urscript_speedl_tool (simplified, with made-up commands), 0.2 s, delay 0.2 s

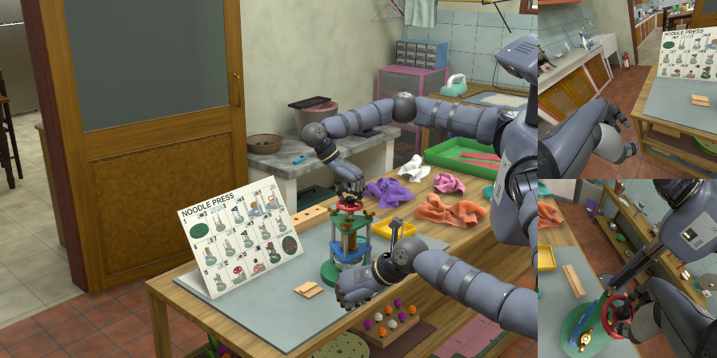R 219 698 1569, 0 100 0, 95 0 -30, 18, tips 15 23 124, 15 70 126, 7 43 74, -10 40 66, -21 39 59. L 168 743 1106, 4 91 42, 100 0 -9, 15, tips 15 -26 124, 15 -68 125, 7 -43 74, -10 -40 66, -22 -39 59. Base. Camera 978, -1 37 93, 100 3 0

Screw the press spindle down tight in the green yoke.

right: speedl(in_tool([0.000, 0.000, 0.000, 0.00, 0.00, 0.00]), a=5)
right: rq_move(224)
right: set_thumb([0.002, 0.018, 0.000])
right: set_index([0.000, -0.029, 0.000])
right: set_middle([0.000, 0.000, 0.000])
right: set_ring([0.000, 0.000, 0.000])
right: set_little([0.000, 0.000, 0.000])
left: speedl(in_tool([0.000, 0.000, 0.000, 0.00, 0.00, 0.00]), a=5)
left: rq_move(214)
left: set_thumb([0.000, 0.000, 0.000])
left: set_index([0.000, 0.000, 0.000])
left: set_middle([0.000, 0.000, 0.000])
left: set_ring([0.000, 0.000, 0.000])
left: set_little([0.000, 0.000, 0.000])
set_base([0.000, 0.000, 0.00])
